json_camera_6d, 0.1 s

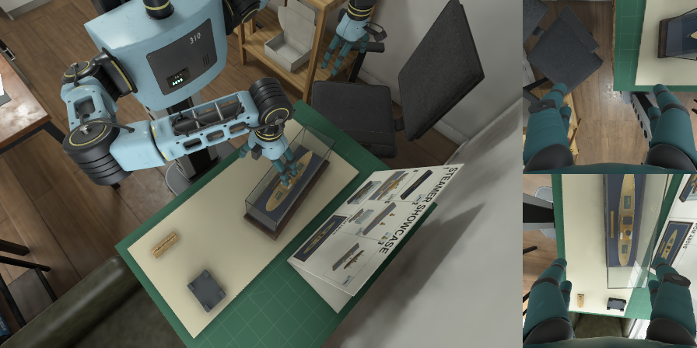R 16 -29 711, 0 45 90, 81 53 -27, 112, tips 18 -66 131, 19 66 131, -19 66 131, -19 -66 131. L 242 -344 840, 0 44 90, -72 62 -30, 112, tips 19 66 131, 19 -66 131, -19 -66 131, -19 66 131. Base. Camera 1687, 0 -44 -90
{"right": {"position": [0.016, -0.029, 0.711], "rotation": [0.591, -0.723, 0.357, 0.807, 0.528, -0.267], "gripper": 0.112, "thumb": [0.018, -0.066, 0.131], "index": [0.019, 0.066, 0.131], "middle": [-0.019, 0.066, 0.131], "ring": [-0.019, -0.066, 0.131]}, "left": {"position": [0.242, -0.344, 0.840], "rotation": [0.692, 0.649, -0.317, -0.722, 0.621, -0.305], "gripper": 0.112, "thumb": [0.019, 0.066, 0.131], "index": [0.019, -0.066, 0.131], "middle": [-0.019, -0.066, 0.131], "ring": [-0.019, 0.066, 0.131]}, "base": [0.000, 0.000, 0.000]}

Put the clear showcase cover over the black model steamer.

{"done": true}
